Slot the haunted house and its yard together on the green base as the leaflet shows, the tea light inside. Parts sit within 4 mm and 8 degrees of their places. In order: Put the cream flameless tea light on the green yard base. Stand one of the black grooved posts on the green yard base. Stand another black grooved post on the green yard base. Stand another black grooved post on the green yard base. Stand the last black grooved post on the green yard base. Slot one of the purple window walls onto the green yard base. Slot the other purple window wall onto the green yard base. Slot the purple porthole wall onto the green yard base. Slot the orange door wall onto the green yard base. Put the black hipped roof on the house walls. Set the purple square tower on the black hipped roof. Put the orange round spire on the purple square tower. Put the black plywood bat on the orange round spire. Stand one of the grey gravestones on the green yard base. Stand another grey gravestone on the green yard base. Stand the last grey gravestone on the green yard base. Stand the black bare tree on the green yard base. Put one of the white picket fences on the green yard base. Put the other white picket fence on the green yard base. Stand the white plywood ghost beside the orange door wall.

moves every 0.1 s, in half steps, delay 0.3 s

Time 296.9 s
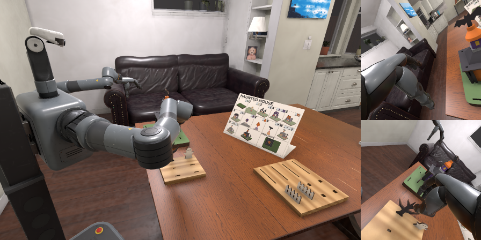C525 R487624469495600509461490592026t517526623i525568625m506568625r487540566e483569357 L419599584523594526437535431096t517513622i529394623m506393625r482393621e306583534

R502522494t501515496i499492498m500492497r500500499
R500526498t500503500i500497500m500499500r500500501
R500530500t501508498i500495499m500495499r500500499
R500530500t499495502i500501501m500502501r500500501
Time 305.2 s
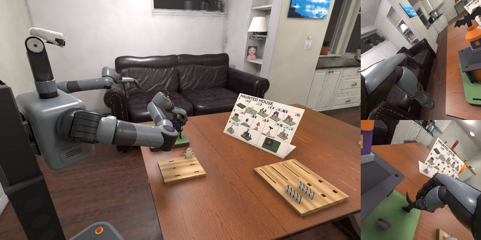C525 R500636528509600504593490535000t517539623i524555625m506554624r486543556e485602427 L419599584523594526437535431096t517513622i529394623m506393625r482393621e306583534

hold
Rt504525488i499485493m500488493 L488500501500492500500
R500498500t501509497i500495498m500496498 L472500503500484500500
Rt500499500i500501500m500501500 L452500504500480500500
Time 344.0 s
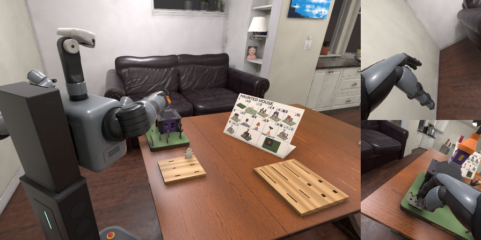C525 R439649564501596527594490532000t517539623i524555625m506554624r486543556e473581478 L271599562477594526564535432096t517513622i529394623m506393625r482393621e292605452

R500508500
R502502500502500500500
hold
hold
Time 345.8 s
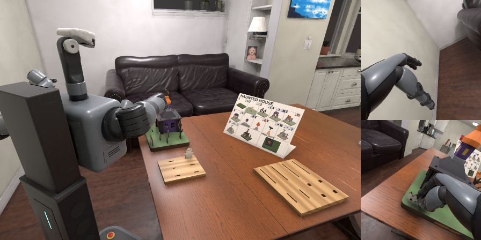C525 R439654564501596528594489532000t517540623i524555625m506554624r486543556e472583477 L271599562477594526564535432096t517513622i529394623m506393625r485433616e292605452

Lr500500494
Rt504526488i499483493m500488494 L502500500500502500500t500497501i500502501m500503500r500499495
R500500500t501509497i500494498m500496498 L512500503500514502500t500492502i499508501m500508500
Rt500499500i500501500m500501500 L524500505500528502500t500488502i499511501m500512500
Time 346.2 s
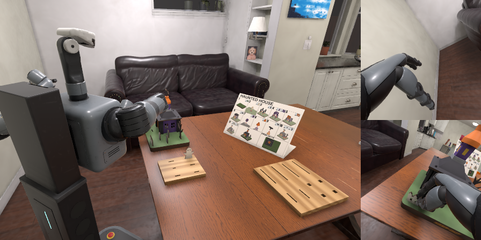C525 R439654564501596528594489532000t517540623i524555625m506554624r486543556e472583477 L271599562477594526564535432096t517513622i529394623m506393625r487460571e292605452

R500498498t500499500i500501500m500501500 L542500508500536502500t500490501i499512500m500512500
Rt500499500i500502500m500502500 L556500510500536502500t500489500i499511500m500512500
Rt500499500i500502500m500502500 L569502515500536504500t500491499i499512500m500512500
R502496502t500495500i501507500m500505500r500499502 L577504517500538504500t500490500i499512500m500512500e498496496
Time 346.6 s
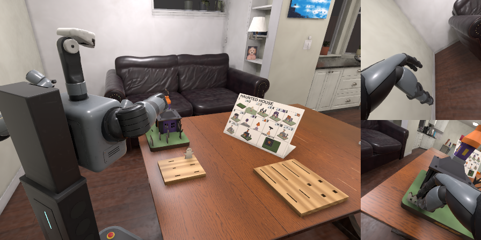C525 R439653564501596528594489532002t516538624i524556625m506556625r486543556e472583477 L275599563479594529554535423083t517503624i528404625m506403625r487459567e292606451

R502486502t500489500i501510499m500510500r500499505 L583504518500538502500t500489500i499511500m500512500e498494500
R500474500t500491500i501508499m500508500r500499505 L587502518500538502500t500489500i500505500m500510500e498494506
R500454498r500499505 L593502520500538502500t500491500i500505500m500505500
R504436494498498498500i500501500r500499505e518458499 L595504520500536502500t500499500
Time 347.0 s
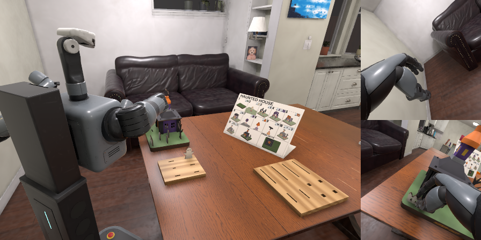C525 R439653564501596528594490532010t516534624i525561625m506560625r486543557e473583477 L290600567485593533530536412056t517491624i527419625m506418625r487459567e292606449

R517422479496494496500r500499504 L599504520502536500500t501488498i499510499m500508498r500500498
R530420457496490494500r500499503 L601504519502538500500t500498500i500502500m500501500r500501500
R545428438496490494500 L603504517502538502500t500489498i500505499m500505499r500500499
R553438426496492494500e584450464 L605502517502536502500t499503500i500497500m500497501r500500501
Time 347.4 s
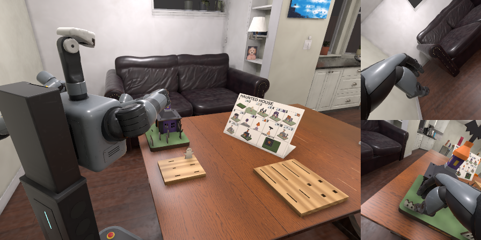C525 R439642563502596527594489533023t516527624i525567625m506566625r487541564e475578477 L310600571492593536504537407040t517482624i526426625m506425625r487459566e292605452

R560450421496492494500e582452456 L607504515502536502500
R560458421496492492500e580458448 L608506513502538502500
R564462421496492492500e577466441 L606506509502538500500
R566466421496492494500e575470433 L608506507502536500500t500501501e500474542
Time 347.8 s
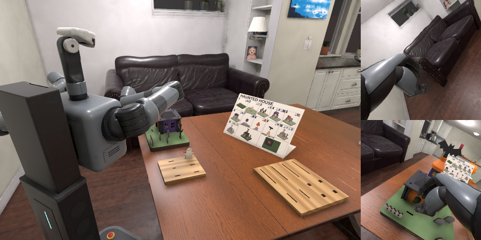C525 R449627549504596526591485540023t516527624i525567625m506566625r487540566e491567472 L333601575501592538478538410031t517476623i526429624m506429624r487460566e291603458

R570470421496492494500e571472425 L608506503502536500500e502470544
R574472423496492494500e566476419 L608506501502536500500
R577474427496494494500e564478409 L608506497504536500500
R579476429496494494500e561482399 L606508493504536500500
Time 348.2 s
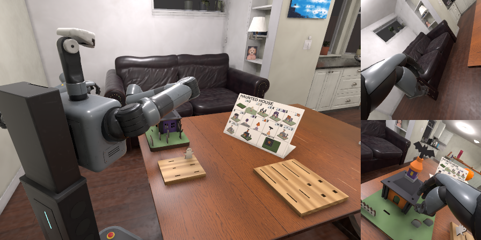C525 R463619533507597525587482546023t516527624i525567625m506566625r487540566e508559459 L357603576510592538454538420036t517480623i526427624m506427625r487460566e291598467

R583478432496494494500e551484390 L607508489502536500500
R583480440496494496500e541488388 L601506486502534498500
R562486459496494496500e532514415 L575504489502526498500
R535492478e526544451 L542502492502516498500
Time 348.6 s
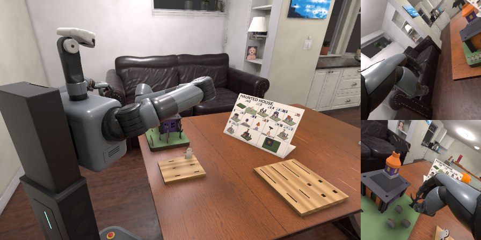C525 R479613517510597524583479551023t516527624i525567625m506566625r487540566e522554439 L380605575519592536434539436036t517480624i526427624m506427625r487460566e293591478

R521496489498498498500e523580473 L528504495500510498500
R523494489500498498500e519604473 L524504495500508498500
R529496485e513602471 L528502493500510500500
R531496485500500498500e507586474 L530500491500510500500e505488512
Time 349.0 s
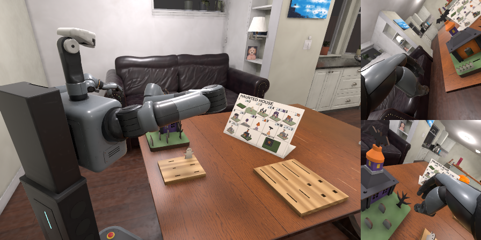C525 R491610509511597523581478554023t516527624i525567625m506566625r487540566e529557421 L394605572525591533424540448036t517480624i526427624m506427625r487460566e296585486

R527496487e501570478 L528500493502510500500
R535494484500498498500e498572464 L537506490502512500500
R563488475498496496500e497564434 L563504481502522500500e522504535
R590488464498494494500e494546410 L590508468502532500500
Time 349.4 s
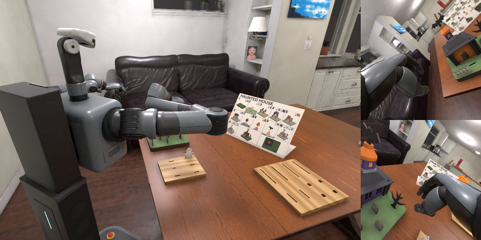C525 R497609506512597523580477555023t516527624i525567625m506566625r487540566e532577415 L400606571527591532421540453036t517480624i526427624m506427625r487460566e297582489

R604486465500494492500e495506396 L600508462502536498500
R608486469500494492500e493468396 L600510456502536498500
R603484475498492494500e488460409 L596510452502536498500
R603484481498492494500e485468427 L592510450504536498500
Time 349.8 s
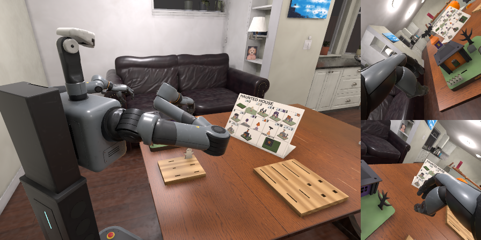C525 R512607500513597522578476558023t516527624i525567625m506566625r487540566e532590402 L415608566532591528414540469036t517480624i526427624m506427625r487460566e302583497

R607488483500492492500e484482445 L591512446504536498500
R609490487500492492500e486496455 L591514440502536498500
R603490489500494494500e491502476 L589512440502534498500
R593490490500494494500e493506482 L587512436502536498500
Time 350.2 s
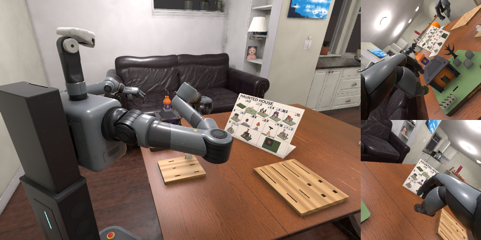C525 R535604495516596522573473563023t516527624i525567625m506566625r487540566e529583382 L436610555539590521409541494036t517480624i526427624m506427625r487460566e314592508

R578492491500494494500e495502486 L583512434502536498500
R566494493500494494500 L581512432502536498500
R552494494500494494500 L579514429502536498500
R538496498500494494500 L579514427502536496500
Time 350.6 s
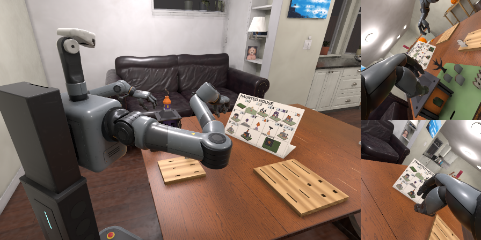C525 R556602492519595523568470567023t516527624i525567625m506566625r487540566e527583376 L455613541544589511411541519036t517480624i526427624m506427625r487460566e328599516

R520500499 L575516427502536496500
L573516427502536498500
L573516425500536498500
L569518427500536496500
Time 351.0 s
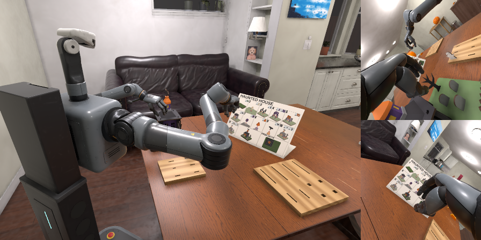C525 R566601491522595524564468570023t516527624i525567625m506566625r487540566e526583375 L473616526547589500420542543036t517480624i526427624m506427625r487460566e345604521

L567520427502538496500
L563520429502536496500
L561520431500536498500
L559522435500536498500
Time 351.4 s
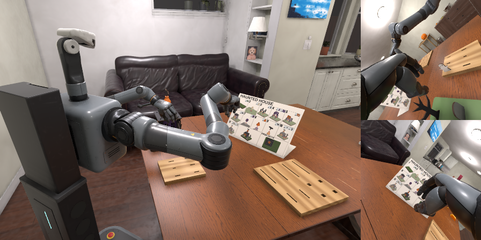C525 R566601491522595524564468570023t516527624i525567625m506566625r487540566e526583375 L488620509546588488436543564036t517480624i526427624m506427625r487460566e364607521

L557526436500536496500
L553530440500536496500
L546530448500536496500
L540532458500536496500
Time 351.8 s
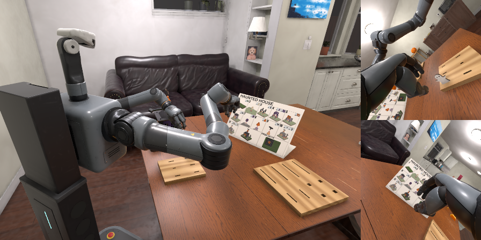C525 R566601491522595524564468570023t516527624i525567625m506566625r487540566e526583375 L501625494543587476456543579036t517480624i526427624m506427625r487460566e384608517

L529538467500536498500e582464456
L519542479500532498500e572456459
L508538490500520498500e543466474
L500530498e516486493
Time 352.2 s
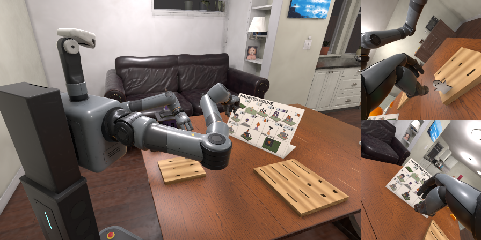C525 R566601491522595524564468570023t516527624i525567625m506566625r487540566e526583375 L510632483537586465480544588036t517480624i526427624m506427625r487460566e402606509

L498516502502500500500
hold
hold
hold
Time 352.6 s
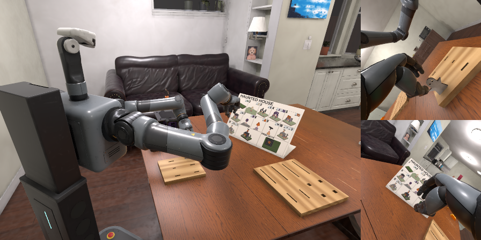C525 R567601491522595524564468570023t516527624i525567625m506566625r487540566e526583375 L512640481533586461492544589036t517480624i526427624m506427625r487460566e413599503

L500508498
L500516498e506496498
L500524498e508490498
L500528500e510490496
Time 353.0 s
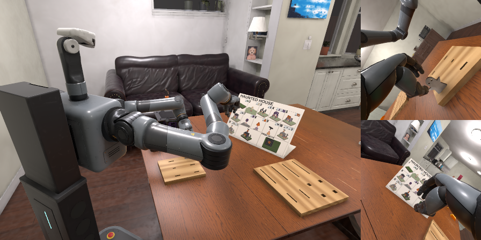C525 R566601491522595524564468570023t516527624i525567625m506566625r487540566e526583375 L512640481533586461492544590036t517480624i526427624m506427625r487460566e413599503

L500532500e510492492
L500530500e512492491
L500518500e508496494
hold
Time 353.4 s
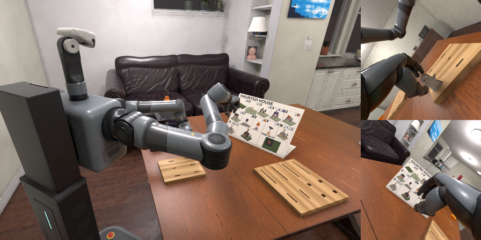C525 R566601491522595524564468570023t516527624i525567625m506566625r487540566e526583375 L512645481533586461491544590036t517480624i526427624m506427625r487460566e414598502

hold
hold
Lt500491499i500503500m500504500
Lt499490499
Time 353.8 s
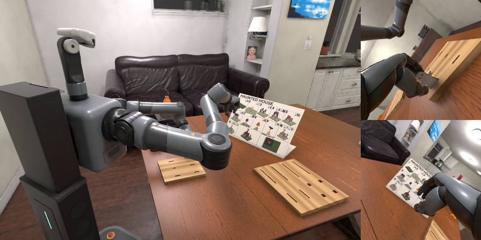C525 R566601491522595524564468570023t516527624i525567625m506566625r487540566e526583375 L512649481533586461491544590036t517480624i526427624m506427625r487460566e415597501

Lt500487498m500504500
Lt501487497i500503500
Lt502488497
Lt502488496
Lt502490497
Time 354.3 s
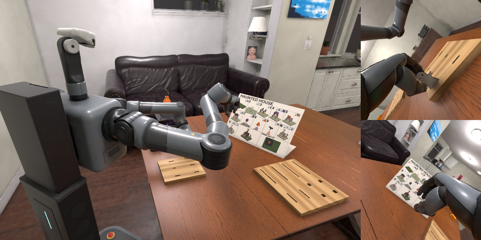C525 R566601491522595524564468570023t516527624i525567625m506566625r487540566e526583375 L512649481533586461491544590023t516470623i526430624m506431625r487460566e415597501

Lt502491497
Lt501492498
Lt501493498
Lt501493497
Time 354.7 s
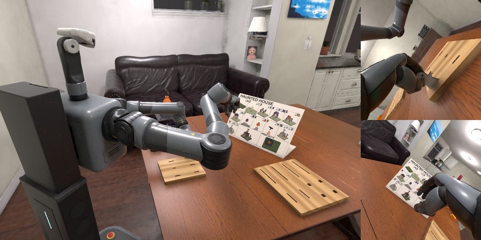C525 R566601491522595524564468570023t516527624i525567625m506566625r487540566e526583375 L512649481533586461491544590007t519455619i525432624m506431625r487460566e415597501

Lt502492497
L500498500i500503500m500501500
L500486500m500502500
L500472500t502494497i500503500m500504499
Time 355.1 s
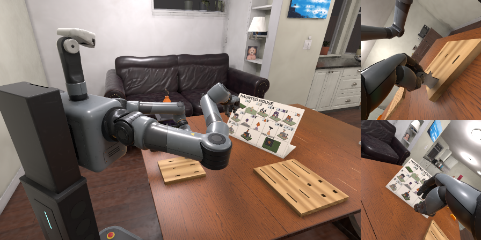C525 R566601491522595524564468570023t516527624i525567625m506566625r487540566e526583375 L512649481533586461491544590001t520448617i526431625m506431625r487460566e415597501

L498454502500494500500t502493497i500504499m500505498e475482533
L496440506500486500500e456478550
L485432515500476500500
L475430525500468500500
